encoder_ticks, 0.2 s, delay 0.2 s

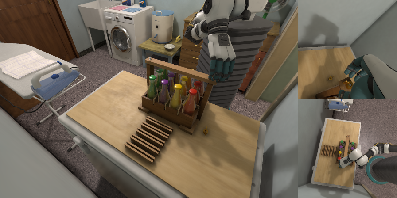R joints 33 35 98 35 -92 4, 544 -418 1110, 0 0 -100, 100 0 0, 39, tips 14 23 124, 21 77 125, 4 77 126, -13 71 121, -28 73 110. Torso joints 448. Base. Camera 957 -716 1425, -71 7 -70, 12 99 -3
2427,2447,3158,2443,997,2095,39,14,23,124,21,77,125,4,77,126,-13,71,121,-28,73,110,448,0,0,2048

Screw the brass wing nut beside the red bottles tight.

2426,2448,3159,2443,996,2097,31,14,23,124,21,71,126,4,68,125,-13,72,121,-28,73,110,448,0,0,2048
